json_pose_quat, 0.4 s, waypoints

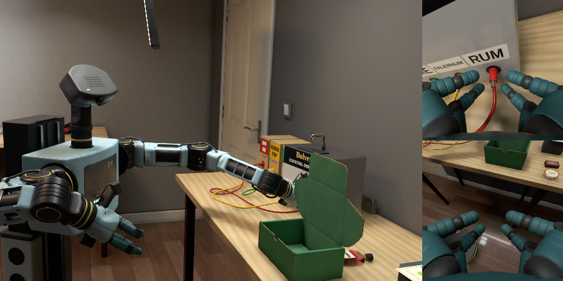R 352 -284 153, 51 64 -57, 78 -62 0, 33, tips 19 -25 109, 19 25 109, -19 21 131, -19 -21 131. L 732 347 74, 59 66 -46, 59 -74 -32, 34, tips 19 25 110, 19 -25 109, -19 -21 131, -19 22 131. Base. Camera 703 -1087 546, -22 96 -18, 97 23 4
{"right": {"position": [0.352, -0.284, 0.153], "rotation": [0.203, -0.798, -0.385, -0.416], "gripper": 0.033, "thumb": [0.019, -0.025, 0.109], "index": [0.019, 0.025, 0.109], "middle": [-0.019, 0.021, 0.131], "ring": [-0.019, -0.021, 0.131]}, "left": {"position": [0.732, 0.347, 0.074], "rotation": [0.296, -0.831, -0.204, -0.425], "gripper": 0.034, "thumb": [0.019, 0.025, 0.110], "index": [0.019, -0.025, 0.109], "middle": [-0.019, -0.021, 0.131], "ring": [-0.019, 0.022, 0.131]}, "base": [0.000, 0.000, 0.000]}

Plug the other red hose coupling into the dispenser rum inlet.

{"right": {"thumb": [0.019, -0.024, 0.109]}, "left": {"position": [0.679, 0.315, 0.198], "rotation": [0.206, -0.841, -0.264, -0.424], "gripper": 0.033}}
